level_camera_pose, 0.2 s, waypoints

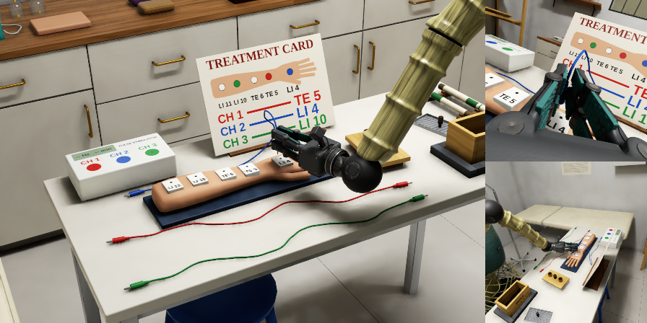R 65 776 1423, -71 0 70, 70 -1 71, 10. Camera 885, -2 51 86, 100 3 0
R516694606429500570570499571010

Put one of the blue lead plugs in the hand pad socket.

R518696607429500570570499571000
